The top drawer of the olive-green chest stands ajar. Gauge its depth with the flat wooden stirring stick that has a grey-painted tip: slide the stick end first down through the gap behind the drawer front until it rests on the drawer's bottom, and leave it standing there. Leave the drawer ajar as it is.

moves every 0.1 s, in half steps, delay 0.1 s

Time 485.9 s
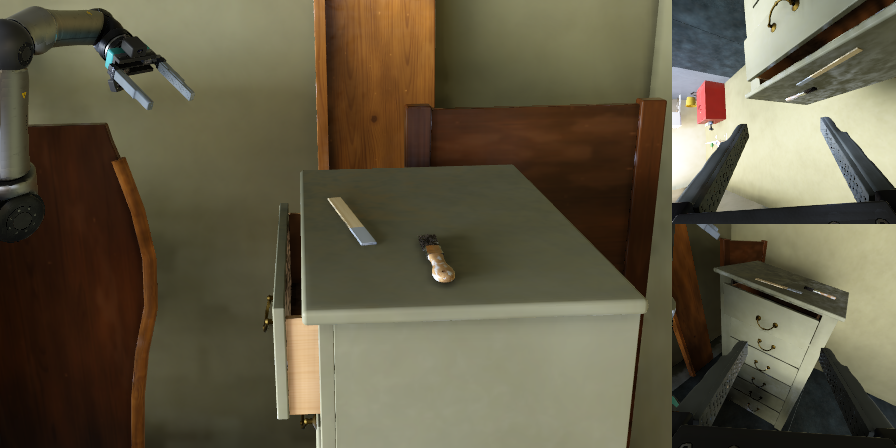C519 R354577524589529535540486409080e298614464 L427566620565549443567496574080e367538590

hold
L514506499501502501500
L537518501504504504500
L567532502505506507500
L589542504506506508500
L599546505509508511500
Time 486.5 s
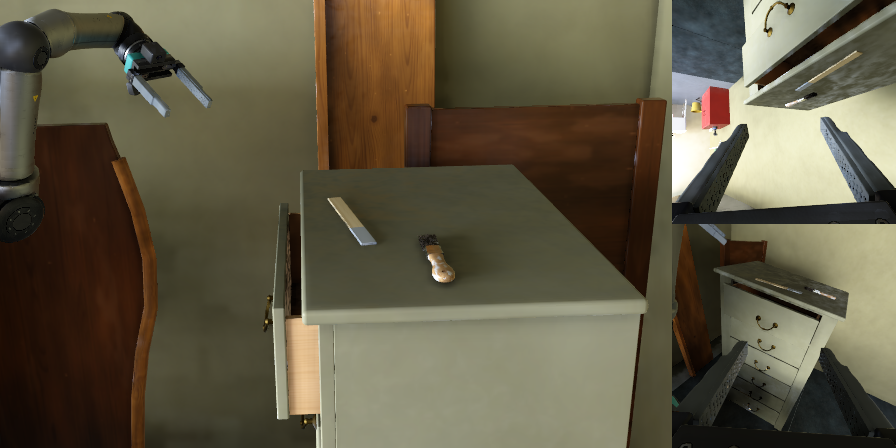C519 R353577524589529535540486409080e298614464 L437570620561553442570497571080e373539592

L602546505510508510500
L601546503509508508500
L603548503509508508500
L603548503509508508500
L602548505507508510500
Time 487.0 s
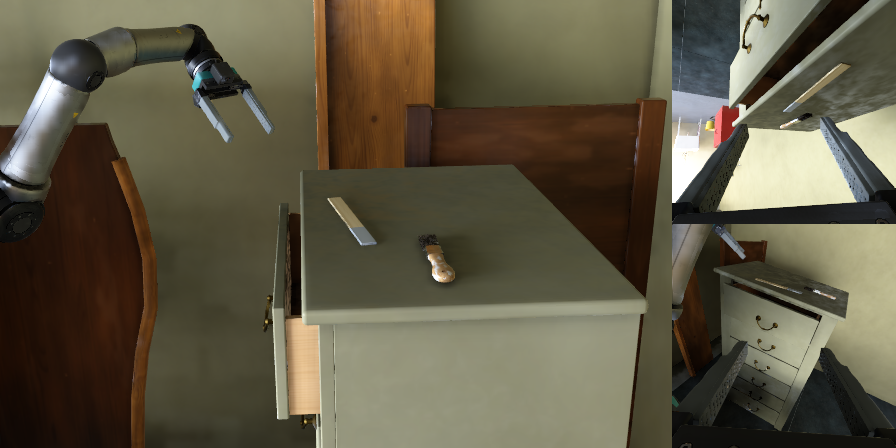C519 R353577524589529535540486409080e298614464 L464583621551564442576498565080e393547599

L592542504507508510500
L579536503507508507500
L561526502504504504500
L543518501503502503500
L526510502
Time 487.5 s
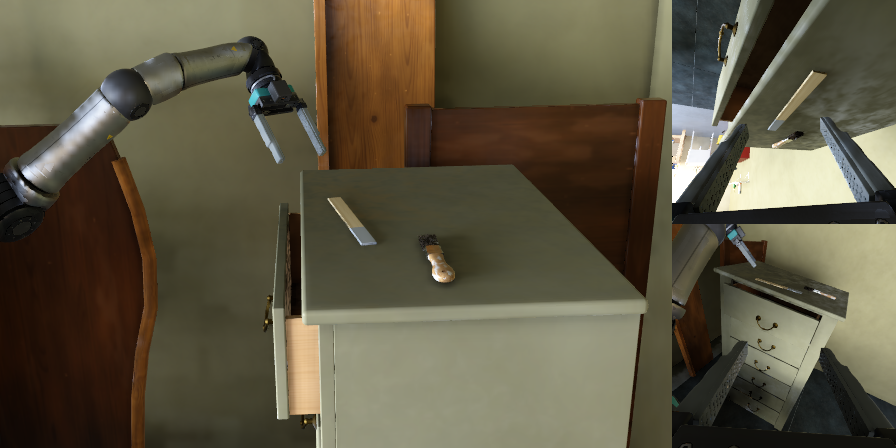C519 R354577524589529535540486409080e298614464 L485593621542570442581500559080e409561611

hold
L501500501500500500500
hold
hold
L503504497
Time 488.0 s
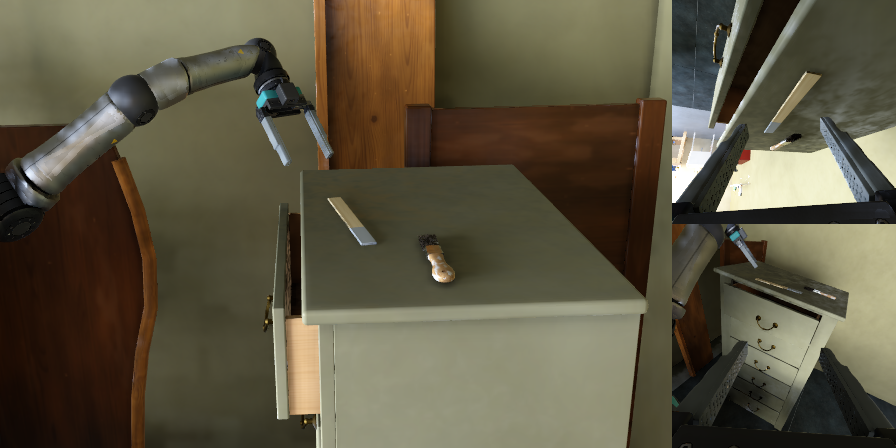C519 R353577524589529535540486409080e298614464 L487594621541571443581500559080e411565614

L518518487
L536538473
L545558466
L545570466501498499500
L530560479
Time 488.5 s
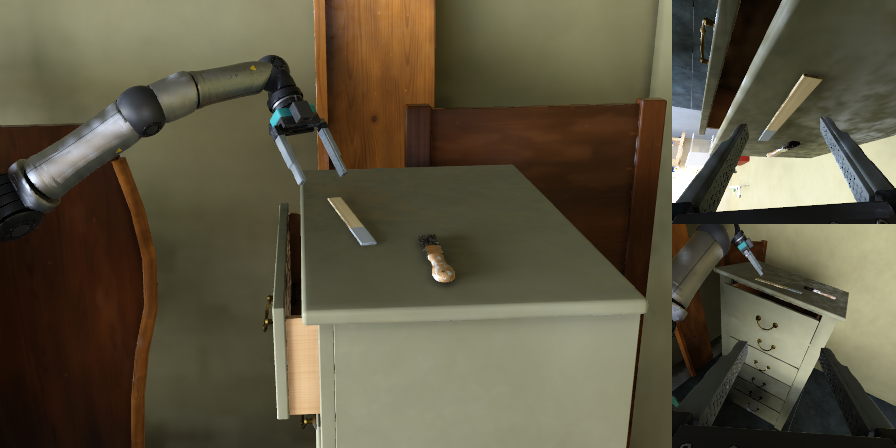C519 R354577524589529535540486409080e298614464 L495603615541571443581500559080e414569612

L512544490
L504522498
hold
L500500500
hold
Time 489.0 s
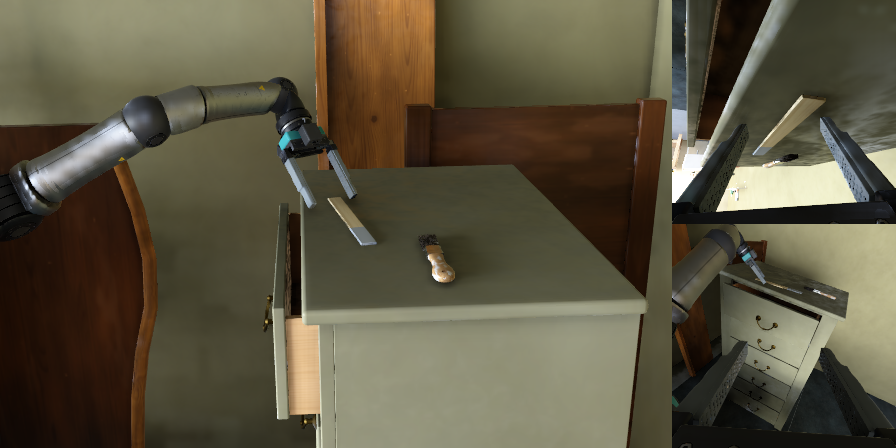C519 R354577524589529535540486409080e298614464 L498611613542571443580500559080e417573609

L500500500
L500502500
L500506500
L500506500
L500506500
L500508500
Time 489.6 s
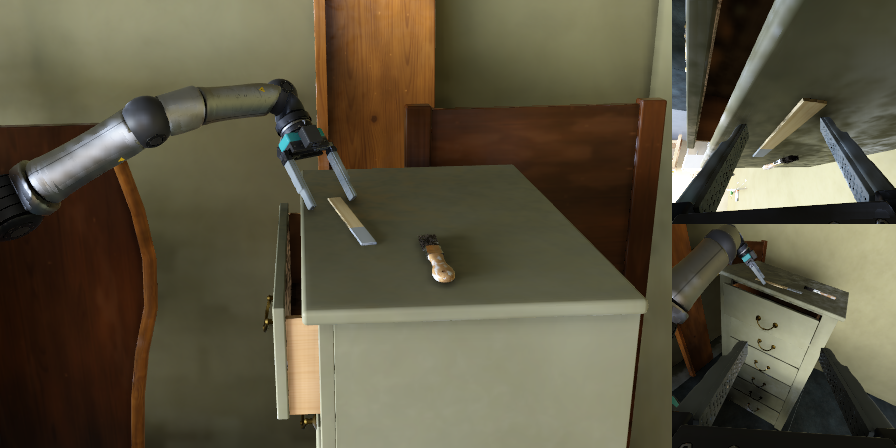C519 R354577524589529535540486409080e298614464 L498612613542571443580500559080e417573609

L500508500
L500500500
hold
hold
hold
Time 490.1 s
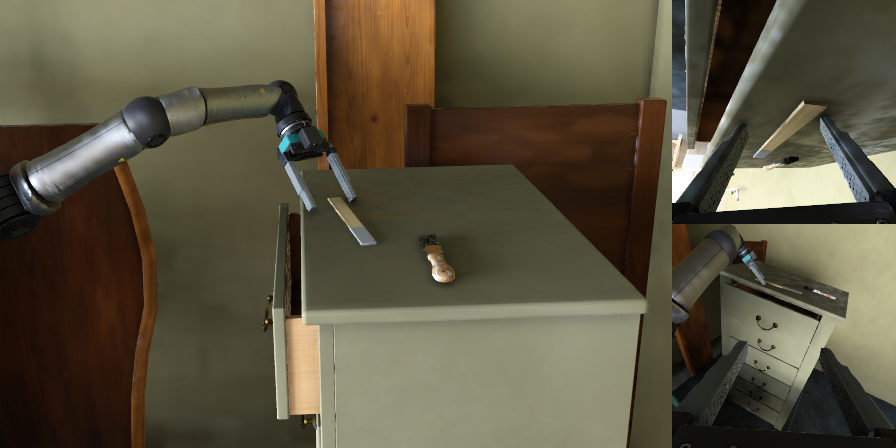C519 R354577524589529535540486409080e298614464 L498613613542571443580500559080e417573608

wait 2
L483500501499506501460
L465500503499512501460
L456500503500516500460
L458498502500514500460
L475498501500508500460
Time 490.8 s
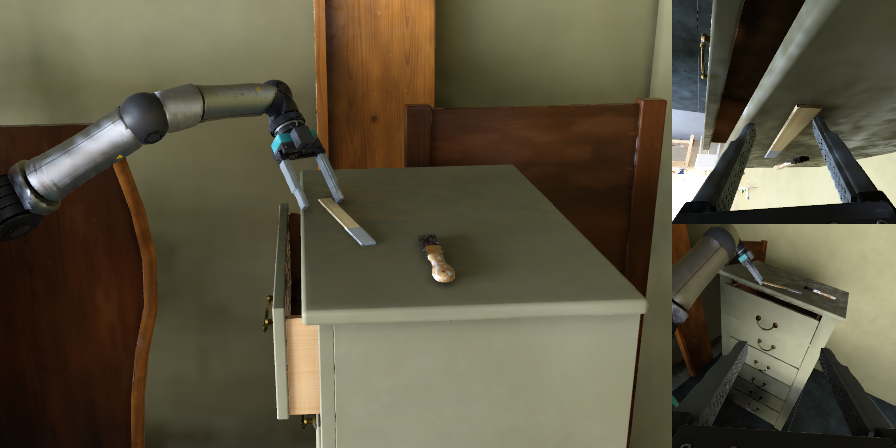C519 R353577524589529535540486409080e298614464 L492613614538571440585500553059e416571608

L492500500501504501460
L500502500501502501460
hold
hold
hold
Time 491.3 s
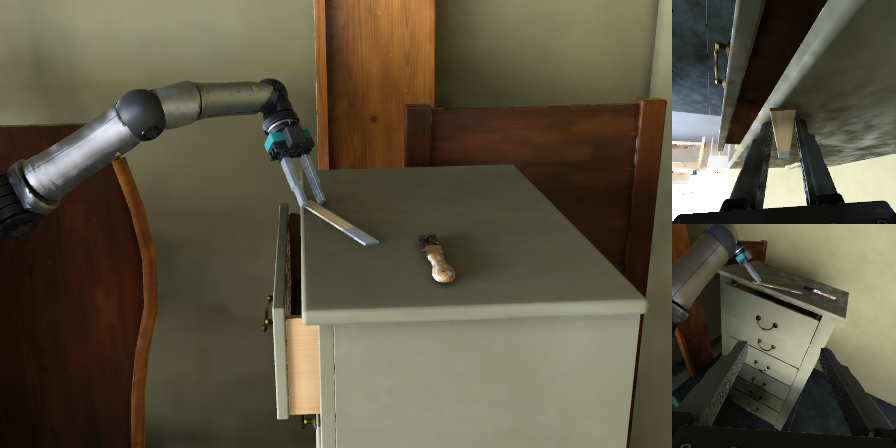C519 R353577524589529535540486409080e298614464 L489612614535571439587500550024e415570608

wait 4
L500484500
L500462500501502499500
L500436500504504493500
L499418499508510483500
L496404499519518471500
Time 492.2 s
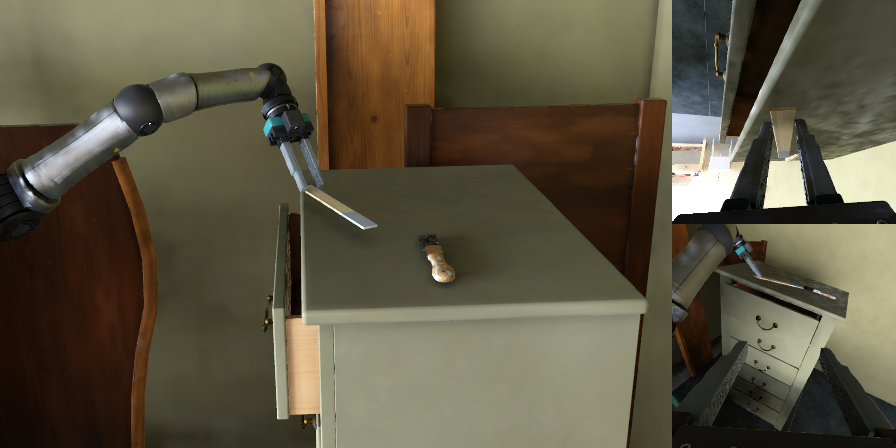C519 R354577524589529535540486409080e298614464 L489603614536571440588496548024e414568609

L493398499527526462500
L492404500534530455500
L492416500538534453500
L492422500542534455500
L489428500545534457500
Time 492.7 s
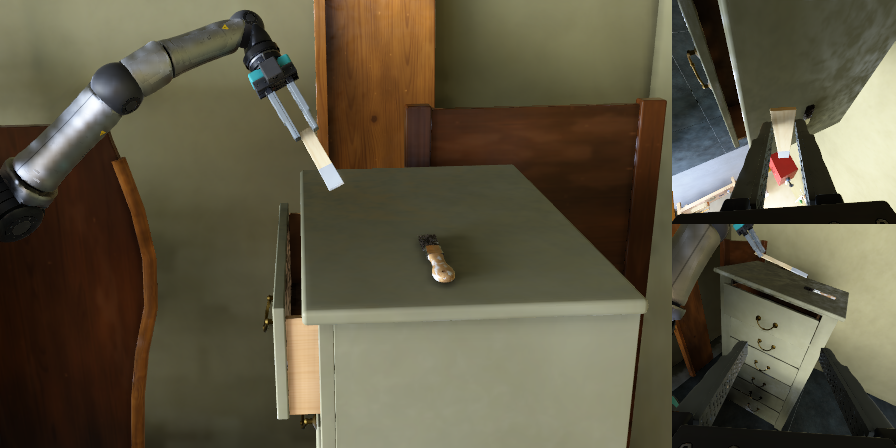C519 R353577524589529535540486409080e298614464 L487578614549571449586452517024e406558607

L487432499548534460500
L487436499549534461500
L489444500551534466500
L487450502554534468500
L487452502557534471500
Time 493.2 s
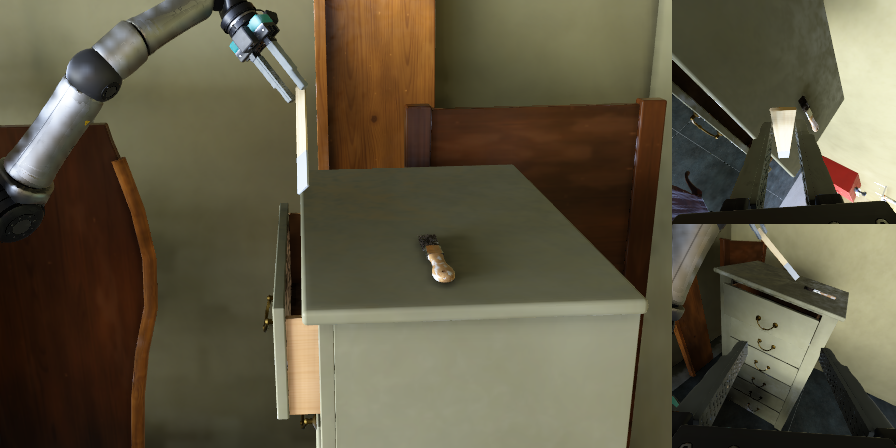C519 R353577524589529535540486409080e298614464 L483561614561571465561430464024e399551601

L487458502556532475500
L489466500556534478500
L492472503559534481500
L492480503560534485500
L492486503560532488500
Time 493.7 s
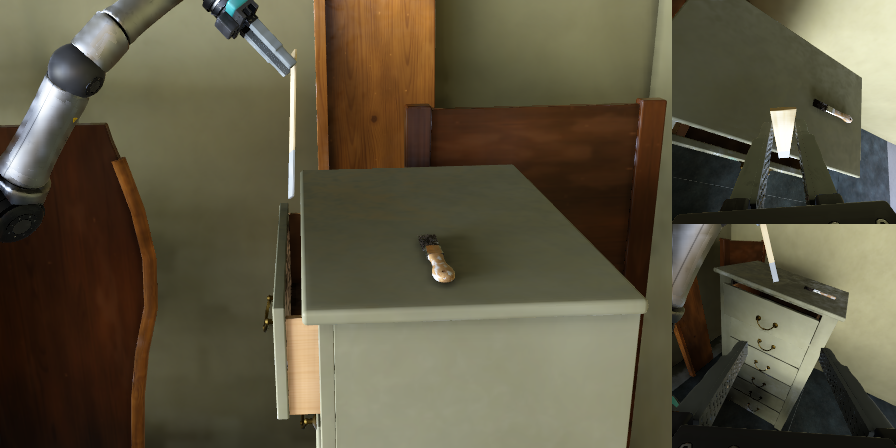C519 R353577524589529535540486409080e298614464 L480551614569571484528453417024e394548594

L496492502553528492500
L497496503545524495500
L499500504531516499500
L500500503521510501500
L500500500511506500500
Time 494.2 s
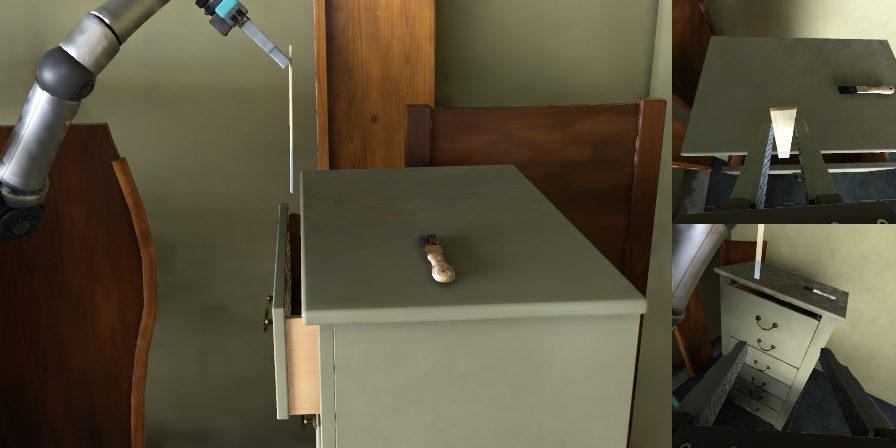C519 R353577524589529535540486409080e298614464 L479550615571571498507490401024e392549587

hold
hold
hold
L503510500
L503520500
L501532499501502499500
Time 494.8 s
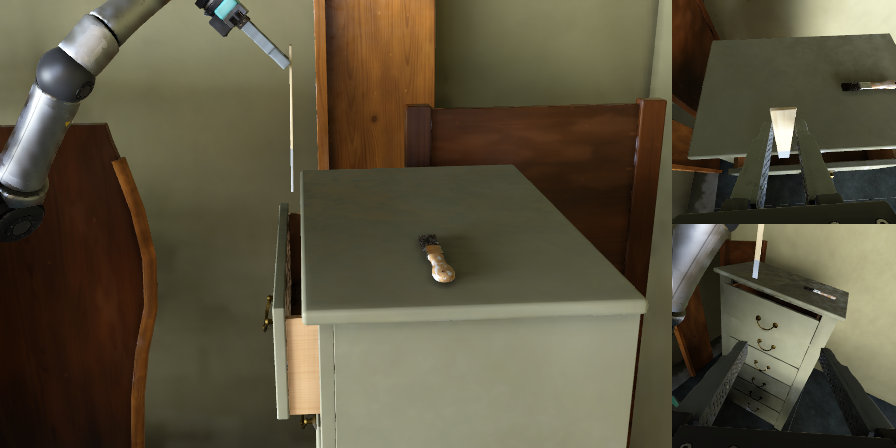C519 R353577524589529535540486409080e298614464 L479551615571570499505493400024e392549585

L500542500
L497550500
L496558499500500497500
L496570499
L497576500500500500500e492512468
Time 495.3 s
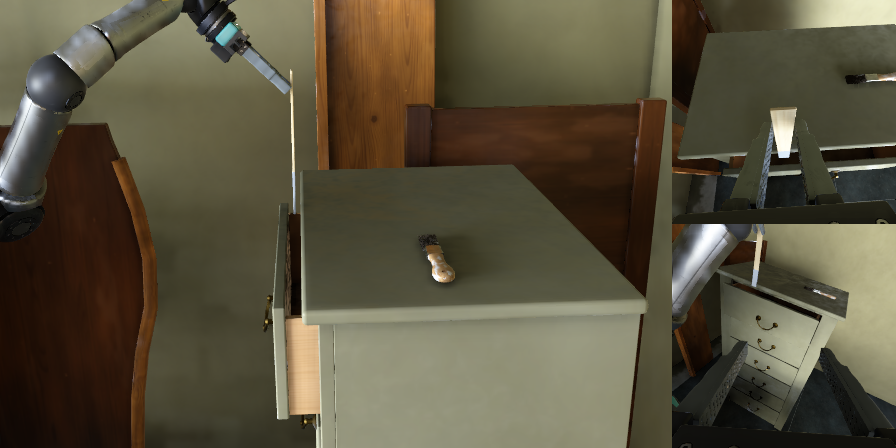C519 R354577524589529535540486409080e298614464 L479562615572569498504493400024e390551576

L501580501500500503500
L503578500
L506580500500500506500
L504578498
L504578501500500506500
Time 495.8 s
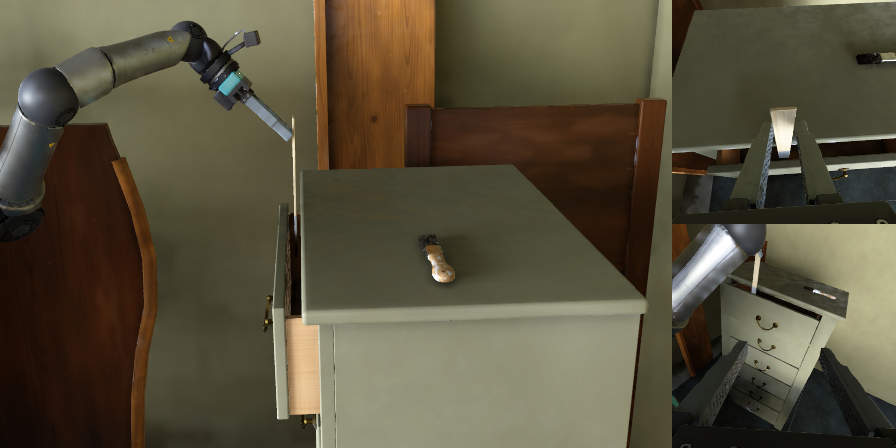C519 R353577524589529535540486409080e298614464 L480584615571570498504493400024e391555569

L506576500
L504570501500500503500
L501558501
L500542500
L500528500
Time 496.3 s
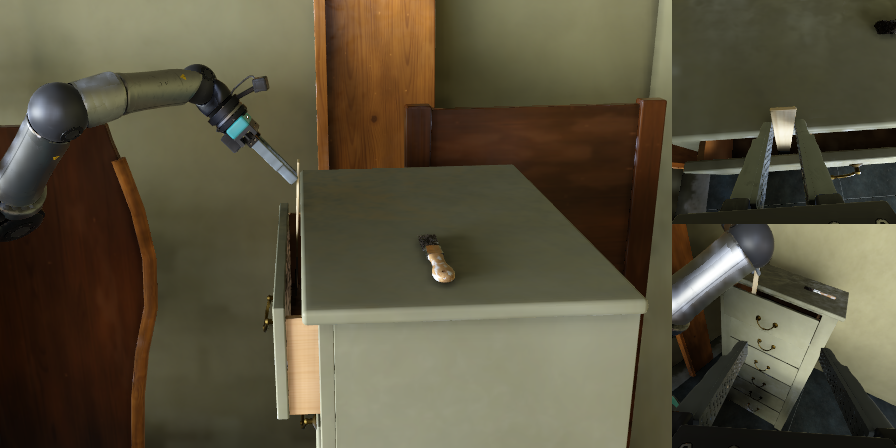C519 R354577524589529535540486409080e298614464 L481603615569572498504494400024e394560566

L499514499
hold
hold
hold
hold
hold
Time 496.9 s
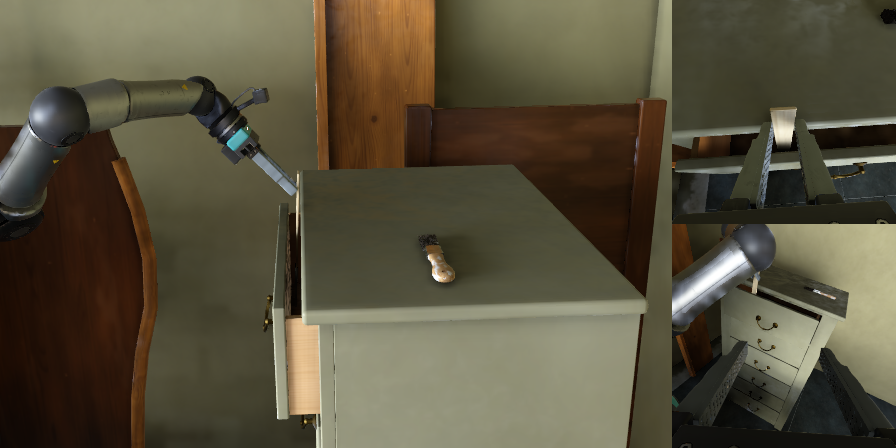C519 R354577524589529535540486409080e298614464 L481607615569572498505494400024e395561565

L501498499
hold
L500498500
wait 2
L500502500
L500506500
L500510500
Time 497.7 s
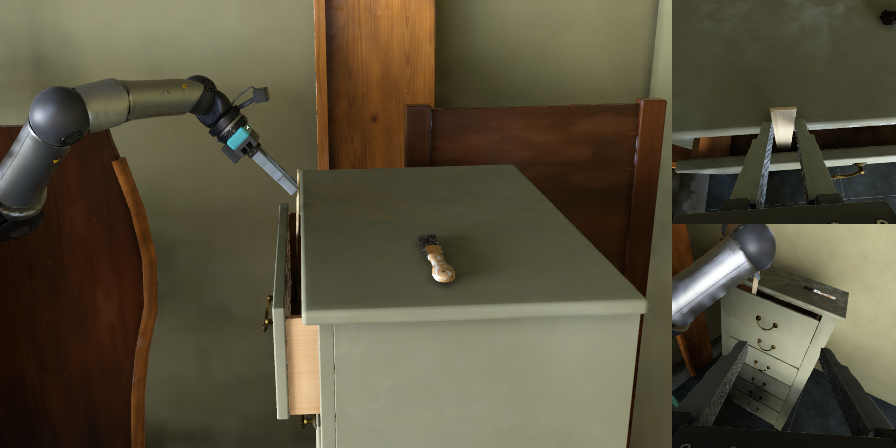C519 R353577524589529535540486409080e298614464 L481606615569572498505494400024e395561565

L500512500
L500512500
L500510500
L500510500
L500512500
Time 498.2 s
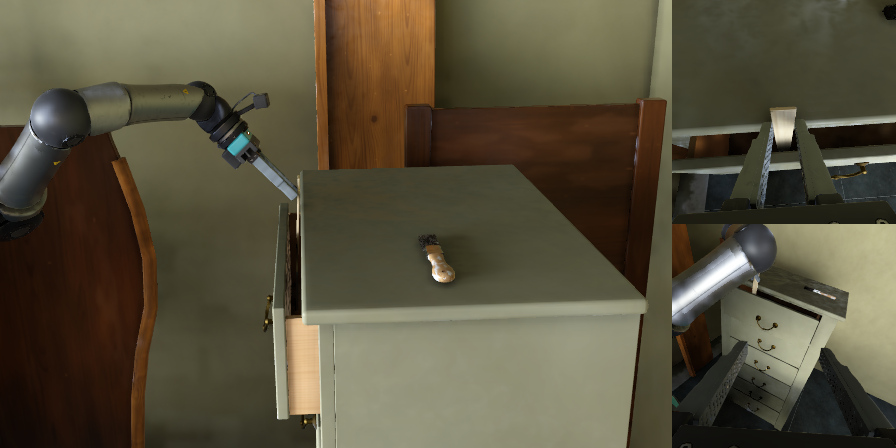C519 R354577524589529535540486409080e298614464 L481609615569572498505494400024e395562565

L500512500
L500510500
L500500500
hold
hold
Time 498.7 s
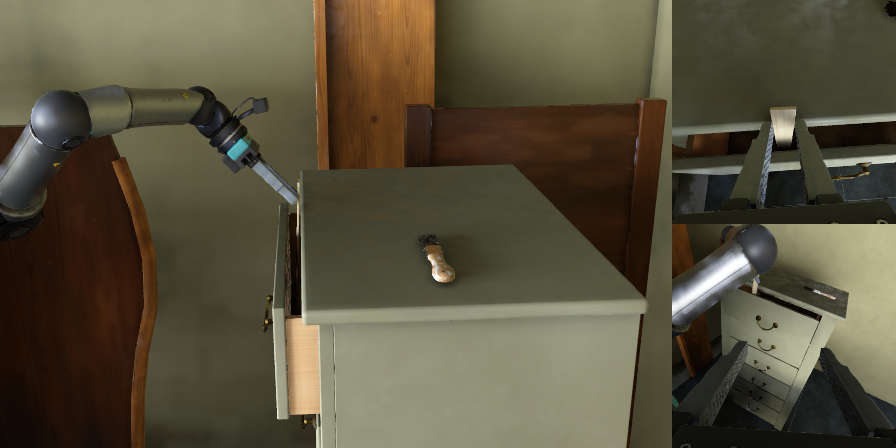C519 R353577524589529535540486409080e298614464 L481611615569572499505494400024e396563565

hold
hold
hold
L500500500500500500526
hold
hold
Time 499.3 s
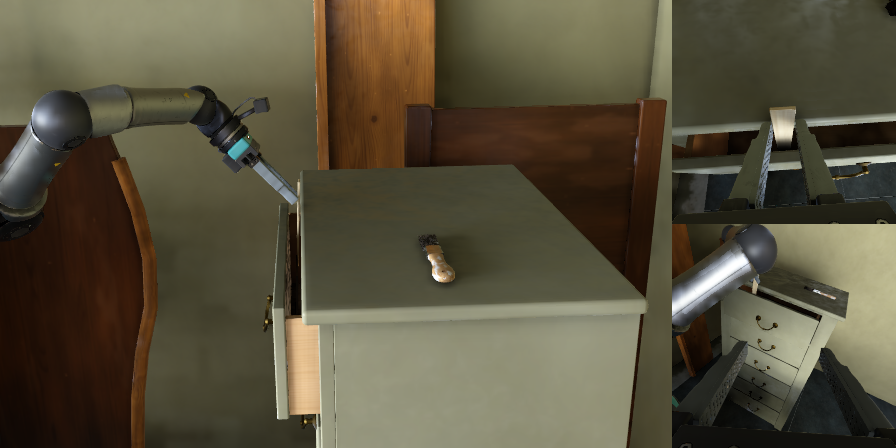C519 R354577524589529535540486409080e298614464 L481611615569572499505494400030e396563565

hold
hold
hold
hold
L494492500
L486478501
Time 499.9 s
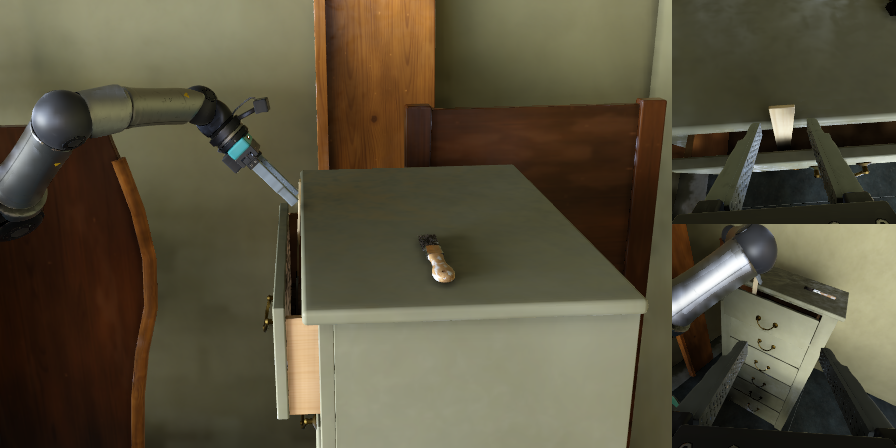C519 R354577524589529535540486409080e298614464 L481611615569572499505494400050e396563565

L473456500
L459436500
L450422500
L449418502499500501500
L458428502
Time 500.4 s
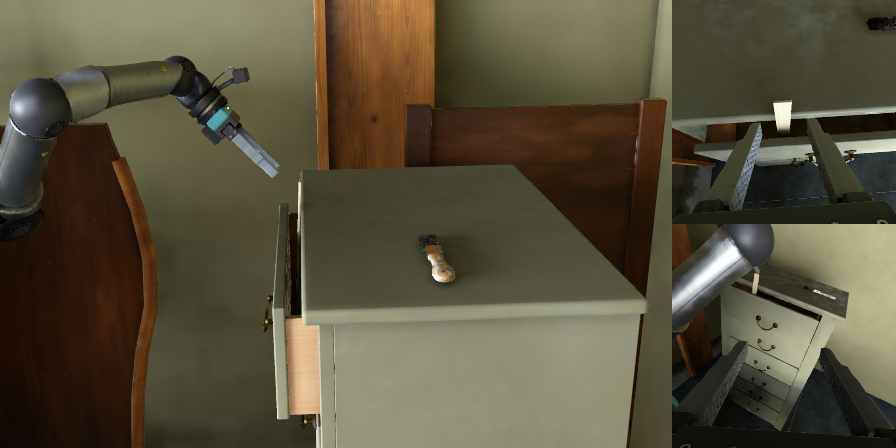C519 R353577524589529535540486409080e298614464 L471595615569572499505494400050e389558564

L469446501
L480470501
L492488500
hold
hold
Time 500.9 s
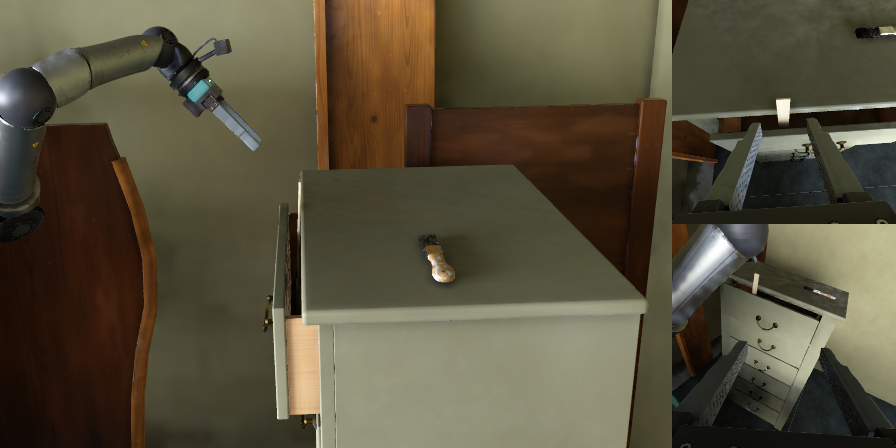C519 R353577524589529535540486409080e298614464 L465585616569573498504493400050e383554564

hold
hold
hold
hold
hold
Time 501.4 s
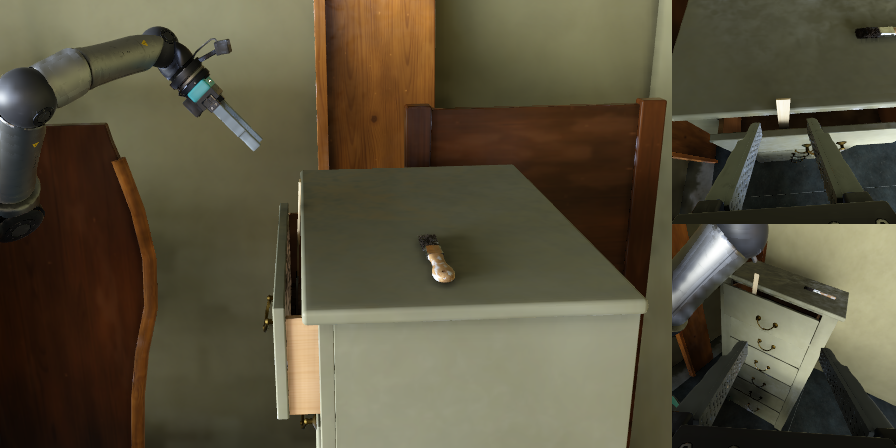C519 R353577524589529535540486409080e298614464 L465585616569572498504493400050e383554564

hold
hold
hold
hold
hold
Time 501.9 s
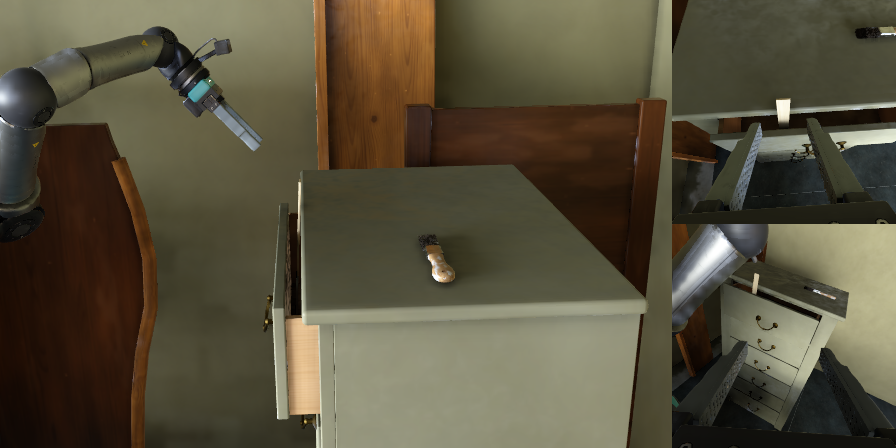C519 R354577524589529535540486409080e298614464 L465585616569572498504493400050e383554564

done
